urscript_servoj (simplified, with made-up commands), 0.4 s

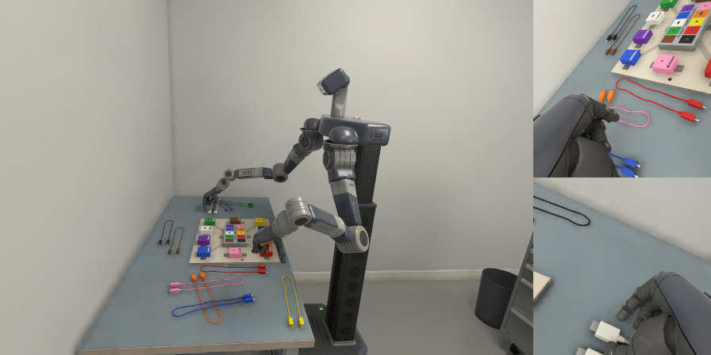R joints 50 46 -54 46 62 -47 -17, 613 -375 824, 2 27 -96, 100 -7 0, 14, tips 15 26 125, 15 68 125, 6 43 75, -10 40 67, -21 39 60. L joints 94 32 -55 101 67 -102 -48, 357 373 964, -8 -11 -99, -82 57 0, 71, tips 15 12 123, 15 -104 124, 6 -44 74, -10 -40 66, -22 -39 60. Torso joints 654. Base. Camera 481 1235 1485, -12 -96 -27, -99 11 5
right: servoj([0.8703, 0.8023, -0.9385, 0.8047, 1.0794, -0.8210, -0.2921])
right: rq_move(217)
right: set_thumb([0.015, 0.026, 0.125])
right: set_index([0.015, 0.068, 0.125])
right: set_middle([0.006, 0.043, 0.075])
right: set_ring([-0.010, 0.040, 0.067])
right: set_little([-0.021, 0.039, 0.060])
left: servoj([1.6335, 0.5663, -0.9654, 1.7594, 1.1643, -1.7825, -0.8328])
left: rq_move(67)
left: set_thumb([0.015, 0.012, 0.123])
left: set_index([0.015, -0.104, 0.124])
left: set_middle([0.006, -0.044, 0.074])
left: set_ring([-0.010, -0.040, 0.066])
left: set_little([-0.022, -0.039, 0.060])
set_torso([0.654])
set_base([0.000, 0.000, 0.0000])

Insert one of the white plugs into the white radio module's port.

right: servoj([0.8411, 0.7971, -0.9240, 0.7486, 1.0999, -0.7853, -0.3329])
right: rq_move(216)
right: set_middle([0.006, 0.044, 0.074])
left: servoj([1.6299, 0.5676, -0.9658, 1.7578, 1.1636, -1.7806, -0.8305])
left: rq_move(66)
left: set_index([0.016, -0.106, 0.124])
left: set_little([-0.021, -0.039, 0.060])
set_base([0.000, 0.000, -0.0001])
